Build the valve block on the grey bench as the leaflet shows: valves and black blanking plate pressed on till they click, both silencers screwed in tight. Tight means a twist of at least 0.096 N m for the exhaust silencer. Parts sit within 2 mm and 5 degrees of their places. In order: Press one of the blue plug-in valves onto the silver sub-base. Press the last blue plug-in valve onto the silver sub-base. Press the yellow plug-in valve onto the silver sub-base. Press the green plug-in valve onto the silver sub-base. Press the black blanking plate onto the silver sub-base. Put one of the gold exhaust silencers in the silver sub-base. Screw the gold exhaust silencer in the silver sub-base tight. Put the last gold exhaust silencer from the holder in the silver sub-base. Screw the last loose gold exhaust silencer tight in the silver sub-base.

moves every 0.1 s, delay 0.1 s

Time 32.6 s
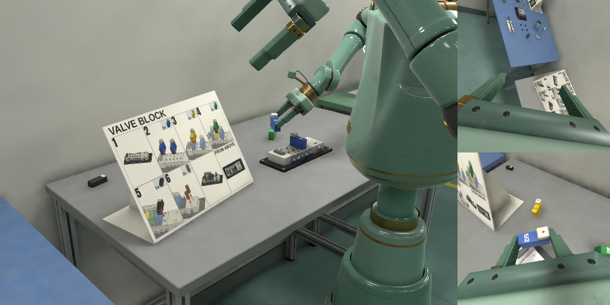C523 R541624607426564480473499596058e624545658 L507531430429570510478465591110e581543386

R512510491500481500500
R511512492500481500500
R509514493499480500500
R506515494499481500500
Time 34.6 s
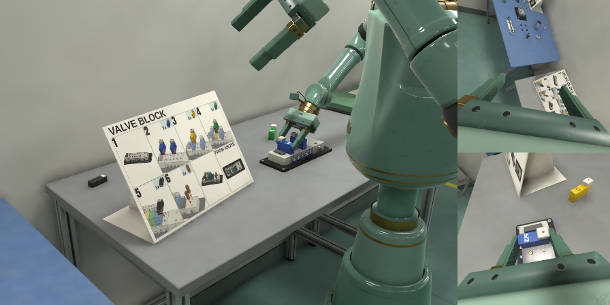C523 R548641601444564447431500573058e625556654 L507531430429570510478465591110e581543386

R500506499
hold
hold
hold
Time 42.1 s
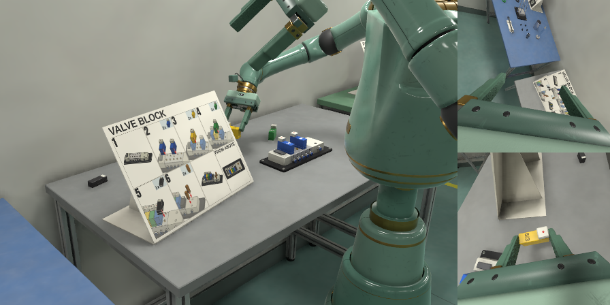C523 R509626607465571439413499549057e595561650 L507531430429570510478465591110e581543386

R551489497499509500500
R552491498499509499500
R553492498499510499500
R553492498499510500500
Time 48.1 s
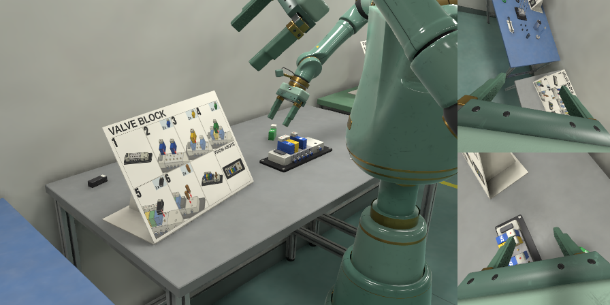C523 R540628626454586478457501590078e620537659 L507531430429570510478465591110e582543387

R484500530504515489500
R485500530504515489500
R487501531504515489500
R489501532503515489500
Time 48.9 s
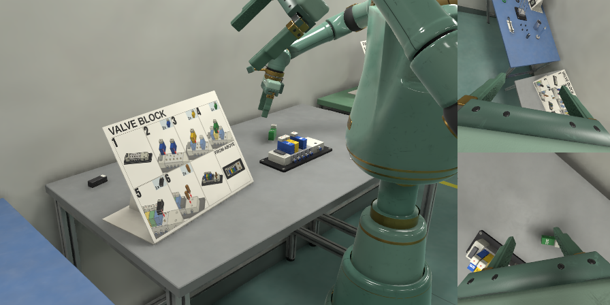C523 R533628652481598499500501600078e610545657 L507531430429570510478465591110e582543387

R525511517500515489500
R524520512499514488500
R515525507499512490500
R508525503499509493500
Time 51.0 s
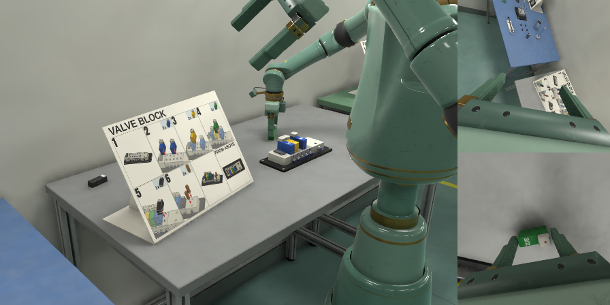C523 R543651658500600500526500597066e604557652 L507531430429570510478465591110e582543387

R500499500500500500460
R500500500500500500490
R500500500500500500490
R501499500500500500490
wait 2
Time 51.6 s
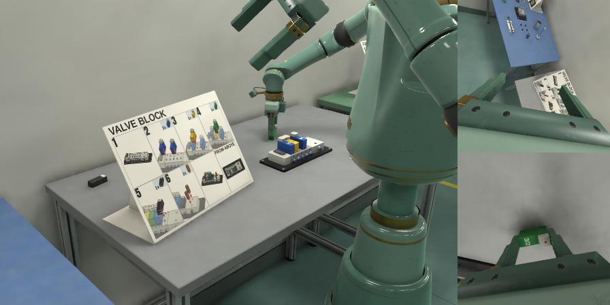C523 R543651658500600500526500597057e604557653 L507531430429570510478465591110e582543387

R500500500
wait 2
R500489500
R500477500
R500464500
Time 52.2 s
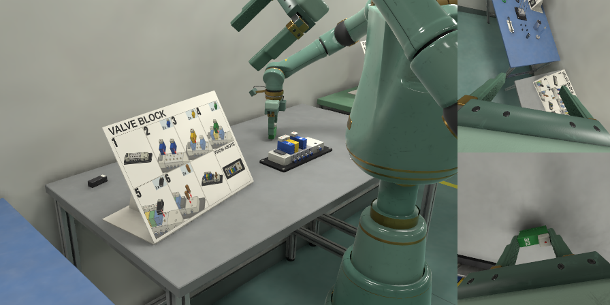C523 R543647659500600500526500597057e606555654 L507531430429570510478465591110e582543387

R500459499
R500471499
hold
R499499500
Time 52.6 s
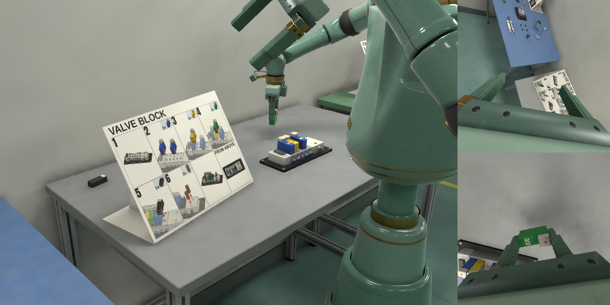C523 R543636658500600500526500597057e608548656 L507531430429570510478465591110e582543387

hold
hold
hold
R503489492500493500500
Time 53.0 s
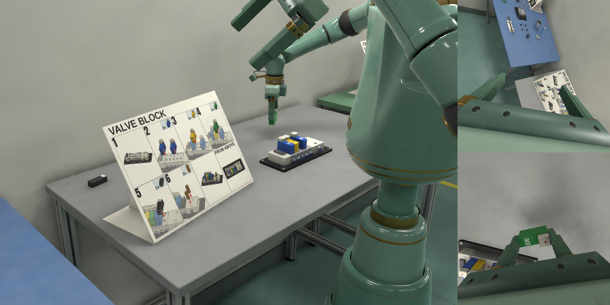C523 R543635658500600500525500597057e608548656 L507531430429570510478465591110e582543387

R505479483500485500500
R507479475500481500500
R509486469499481500500
R509490467499482500500
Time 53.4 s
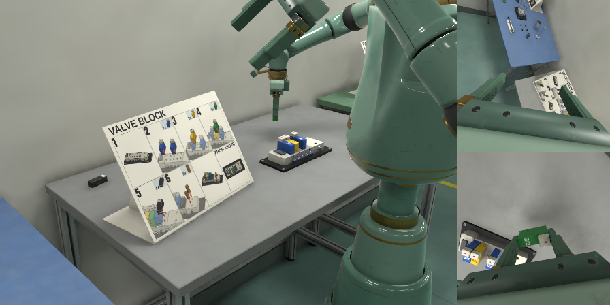C523 R546628649499600500502500600057e611543658 L507531430429570510478465591110e582543387

R510493467499482500500
R510494467499481500500
R510494466499481499500
R509494466500481499500
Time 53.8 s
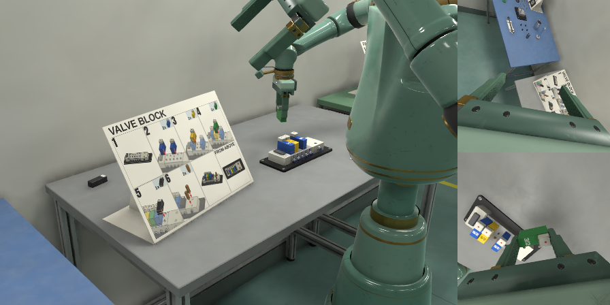C523 R550625635499600499475500597057e613542658 L507531430429570510478465591110e582543387

R509494466500482500500
R509494466499482500500
R510495466499482500500
R510497466500481500500
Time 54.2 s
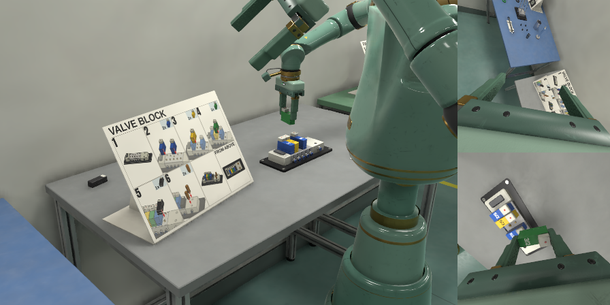C523 R554623621499600499450500587057e612543658 L507531430429570510478465591110e582543387

R509500468500482500500
R507508473500485499500
R505514481499489499500
R504512490499494500500
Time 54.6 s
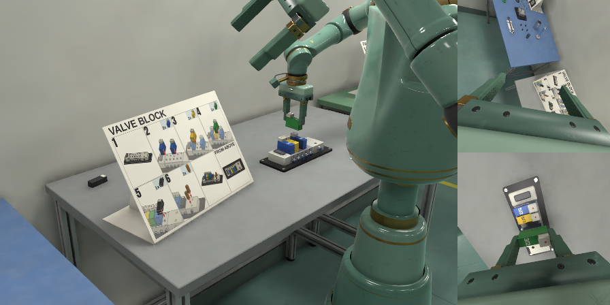C523 R557626609500600499432501574057e608549656 L507531430429570510478465591110e582543387

hold
R501500500500500500500
R500499500
hold
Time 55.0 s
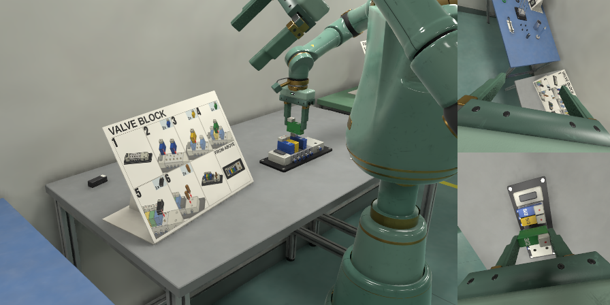C523 R557627609500600499431501572057e608549656 L507531430429570510478465591110e582543387

hold
R500502502501500500500
R500506502
R500511501
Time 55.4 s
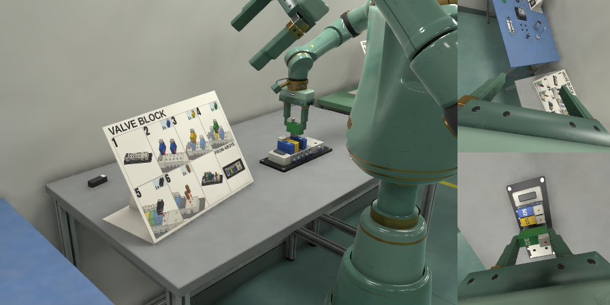C523 R557629609500600500431500572057e608550656 L507531430429570510478465591110e582543387

R500513501
R501509500
hold
R500500500
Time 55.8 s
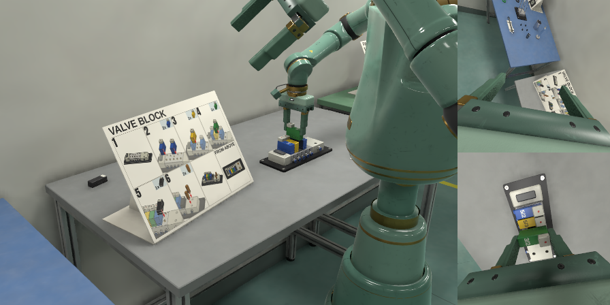C523 R557632609500600499431501572057e607552655 L507531430429570510478465591110e582543387

hold
R500500500
R500503500501500501500
R500507500
R501510500
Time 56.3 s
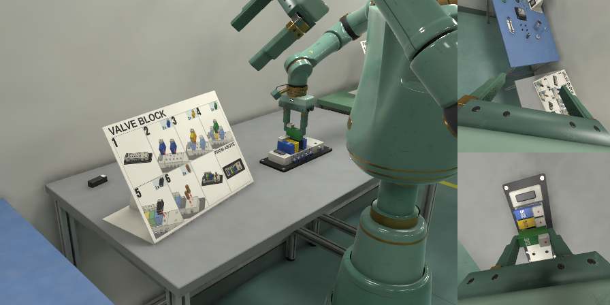C523 R557633609499600500431499572057e607553655 L507531430429570510478465591110e582543387

R501512500
R500512500
R500511499
R500509500
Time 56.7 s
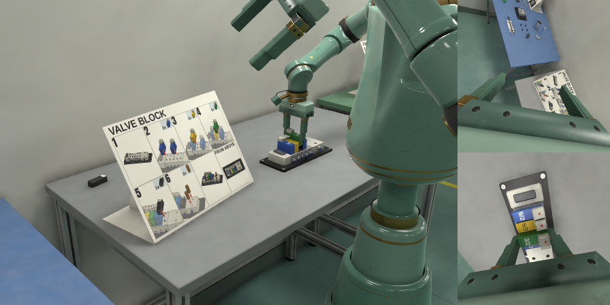C523 R557638609499600500431499572057e607555654 L507531430429570510478465591110e582543387

R501507500
R501506500
R500506500
R499506500
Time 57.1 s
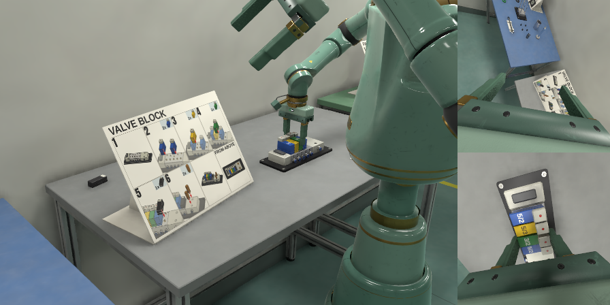C523 R557642609499600500431499572057e607557653 L507531430429570510478465591110e582543387

R500506500
R500506500
hold
hold
R500503500
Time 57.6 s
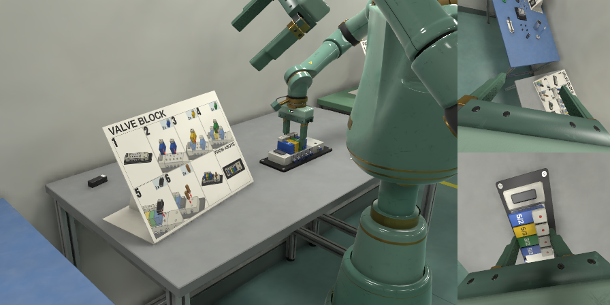C523 R557642609500600500431500572057e607557653 L508531430429570510478465591110e582543387

R500500500
R500499500
hold
hold
R500500500
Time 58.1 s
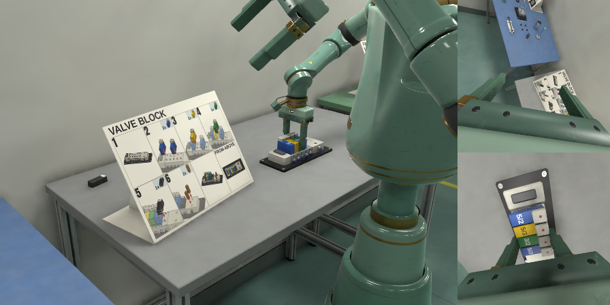C523 R557642609500600500431500572057e607557653 L507531430429570510478465591110e582543387

R500502500500499500521
hold
hold
hold
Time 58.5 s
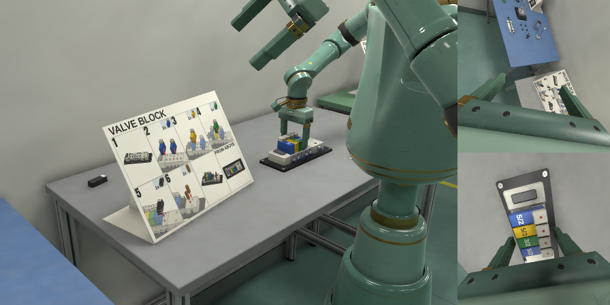C523 R557643609500600500430500572078e607557653 L507531430429570510478465591110e582543387

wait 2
R500480500
R499461500500501501500
R497459501497506504500
R495466503494512507500
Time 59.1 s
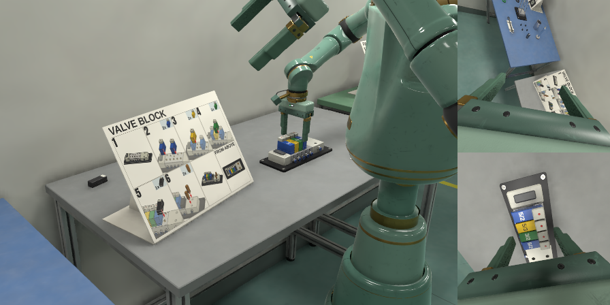C523 R557633609498600500431499573078e609551656 L507531430429570510478465591110e582543387

R494469506492515509500
R491470509492515510500
R489470511493515510500
R488469513494515511500
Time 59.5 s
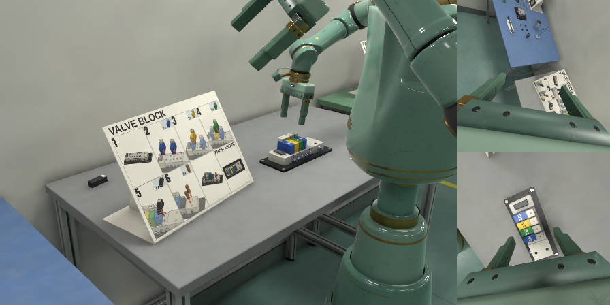C523 R553618613482598490451499587078e617538659 L507531430429570510478465591110e582543387

R487469516495515511500
R485469518495515511500
R484469520496515512500
R484469521496515512500
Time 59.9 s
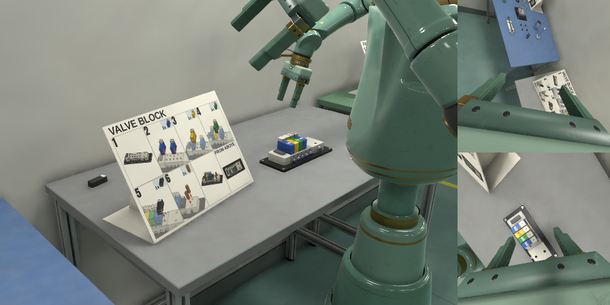C523 R548607619467594489469500595078e624525659 L507531430429570510478465591110e582543387

R483469523497515512500
R482469525498515512500
R481468527499515512500
R481468528500515512500
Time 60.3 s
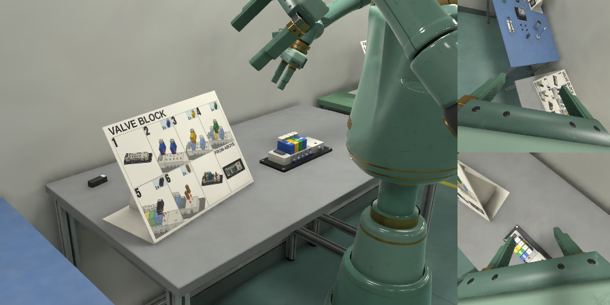C523 R540593629449586495491500600078e630517658 L507531430429570510478465591110e582543387

R480469529500515512500
R479469530501515513500e507499498
R479468532502515513500e506502499
R481470531502514511500
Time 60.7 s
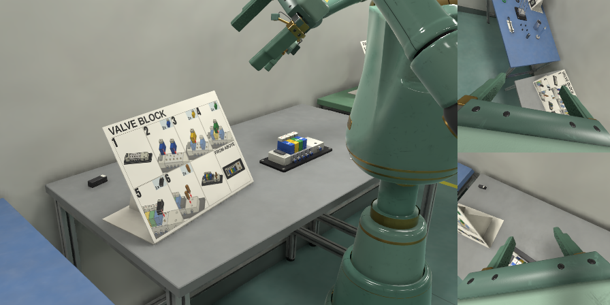C523 R530578643434574511516500599078e633515657 L507531430429570510478465591110e582543387

R488481520501509507500
R495493508
hold
hold
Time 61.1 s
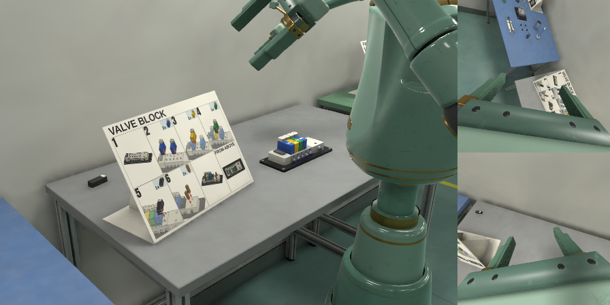C523 R527574648430570517523500597078e633516657 L507531430429570510478465591110e582543387

hold
B502501503
B505503507
B509506512
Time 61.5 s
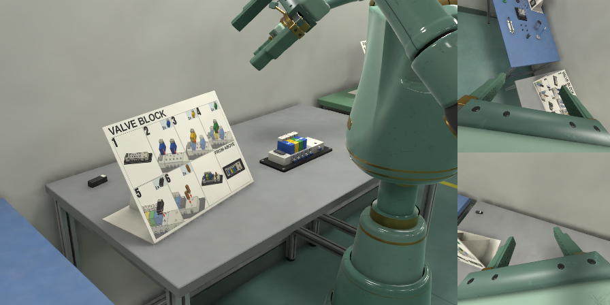C523 R525574647430570516522500597078e631516656 L508531429429570509478465591110e582543386

B513508517
B517510523
B520512528
B523514532
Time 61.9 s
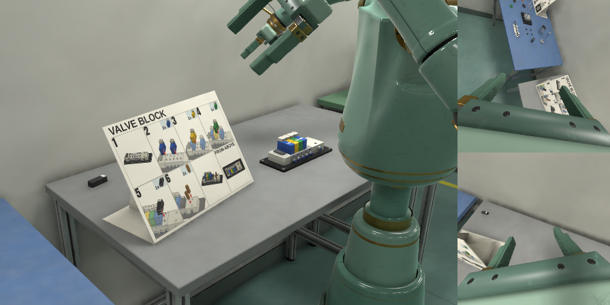C523 R507574637429570511515500599078e615516654 L506531417428570504471465589110e584543381

B526516535
B529518539
B530520542
B532521545
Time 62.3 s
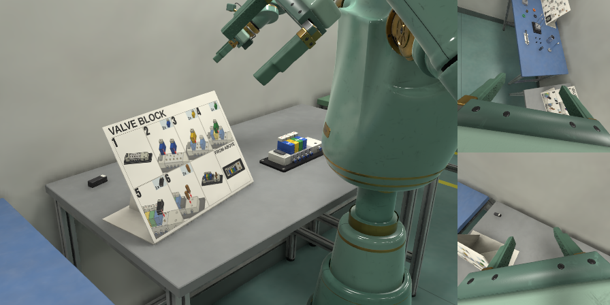C523 R485574620428570503505500600078e587516648 L505531402428570497462465586110e587543373

B534522547
B535522548
B535523549
B536523550
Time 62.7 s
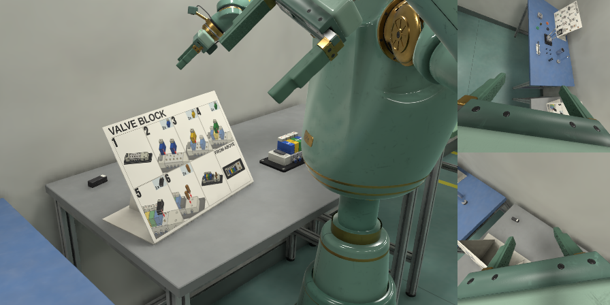C523 R456574593429570493491500600078e554516635 L508531380430570486450465579110e592543363

B535523549
B535523549
B534522547
B532520544
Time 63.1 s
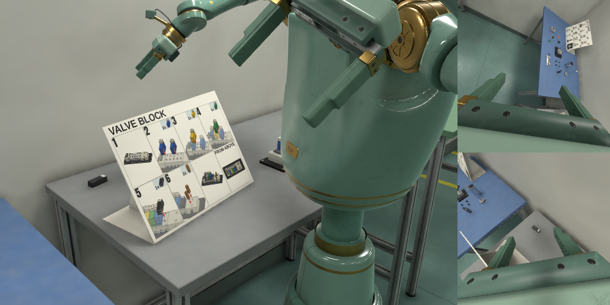C523 R432574562430570483477500597078e523516617 L513531358432570477439465571110e599543353

B530519541
B528518539
B526516535
B523514531
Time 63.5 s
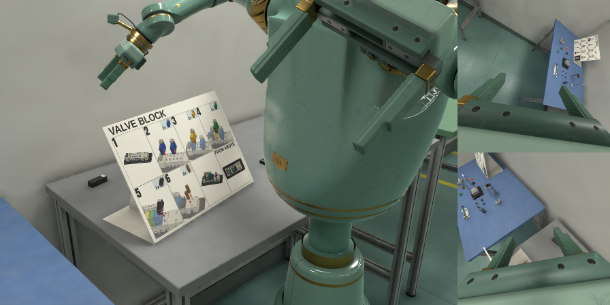C523 R416574535433570476466500594078e499516600 L519531342435570469432465564110e606543347

B519512527
B516510522
B513508517
B509505511
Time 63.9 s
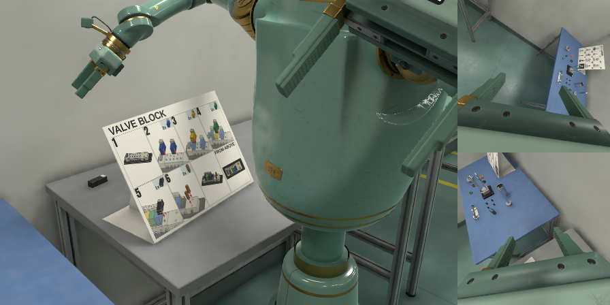C523 R407574518434570471460500591078e487516589 L524531333437570465428465559110e610543343

B505503506
hold
hold
hold
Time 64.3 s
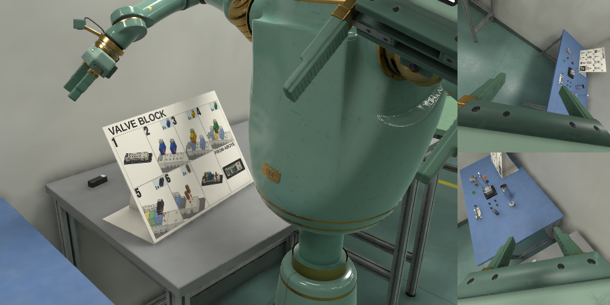C523 R406574516435570470459500591078e485516587 L525531331438570464427465559110e610543342

hold
hold
hold
hold
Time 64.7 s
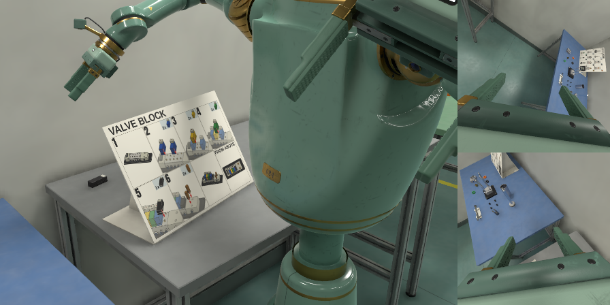C523 R406574515435570470459500591078e485516587 L525531331438570464427465559110e610543342

R498508520501507498500
R495516540501514497500
R493520550501517496500
R494520550501517496500
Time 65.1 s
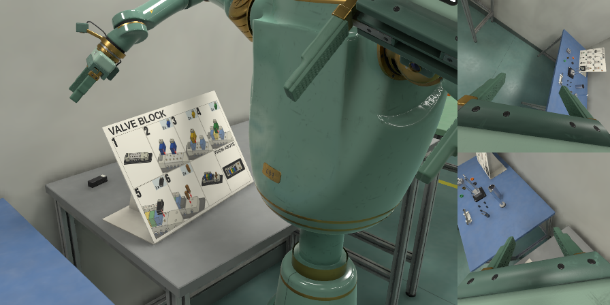C523 R404579529434573482474500596078e488513588 L525531331438570464427465559110e610543342

R495520549501517495500
R495521549501518495500
R496525545501518495500
R496531539501517496500
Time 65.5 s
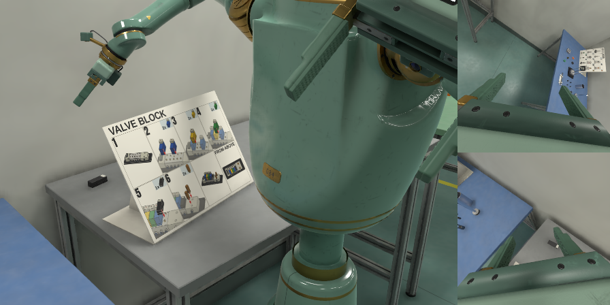C523 R402589549436577499499501600078e488513588 L525531331438570464427465559110e610543342

R498539528500517496500
R499545518500517495500
R501549512500517495500
R501550508499517496500
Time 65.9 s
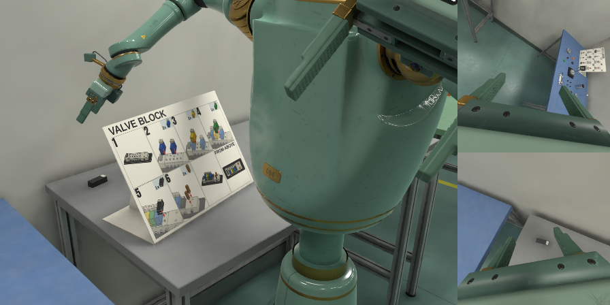C523 R401607558443581513523500597078e481522586 L525531331438570464427465559110e610543342

R502551506499518496500
R502551504499518496500
R502549503499517496500
R503547502498515496500
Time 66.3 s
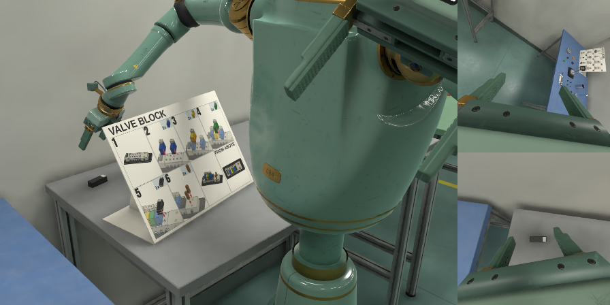C523 R402628560453585525547500588078e472535580 L525531331438570464427465559110e610543342

R503539501498512497500
R502528500499508499500
R501516499
hold
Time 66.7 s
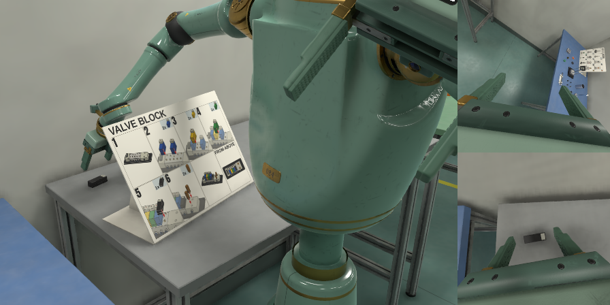C523 R402641561459587529558500582078e469544576 L525531331438570464427465559110e610543342

hold
hold
hold
R501517498500501499500
R501532496500501499494
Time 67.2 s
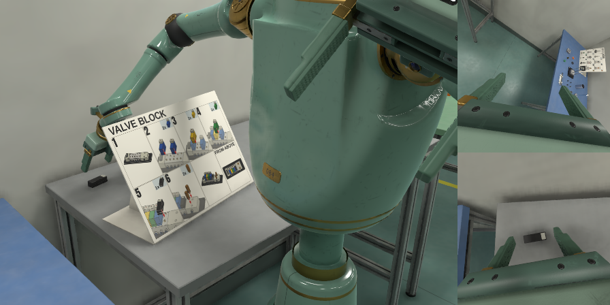C523 R402641561459586529557500582078e468546575 L525531331438570464427465559110e610543342

R501531496
R501519499500500500495
R501510500
R501505500
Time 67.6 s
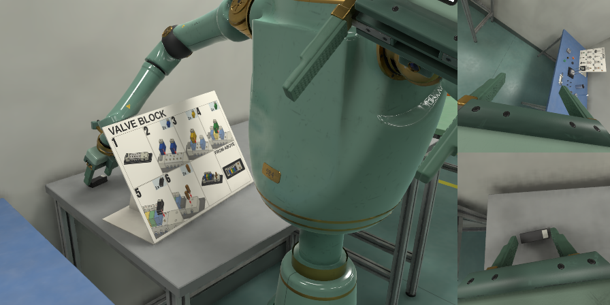C523 R403653559460587529558499581067e467553571 L525531331438570464427465559110e610543342

hold
hold
hold
hold
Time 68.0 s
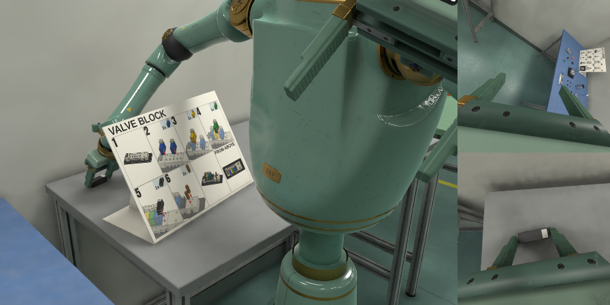C523 R403654559460587529558500581067e467553571 L525531331438570464427465559110e610543342

R500500500500500500460
R500500500500500500460
R500500500500500500460
R500499500500500500490
R500499501500500500490
R500500500500500500490
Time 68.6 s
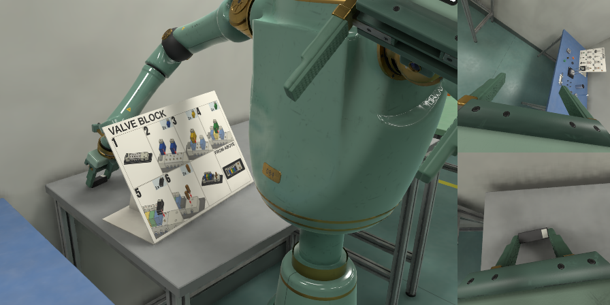C523 R403654559460587529558500581057e467553571 L525531331438570464427465559110e610543342

hold
hold
hold
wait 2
R500480500
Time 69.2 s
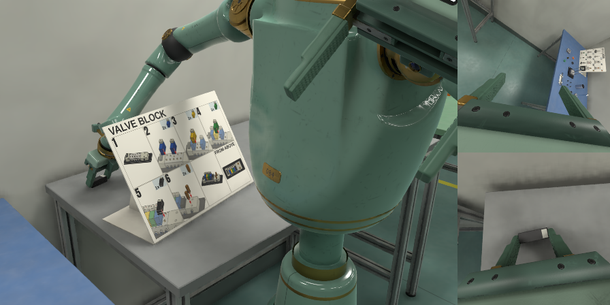C523 R403653559460587529558499581057e467553571 L525531331438570464427465559110e610543342

R500460500
R500451501
R500451500
R500450500
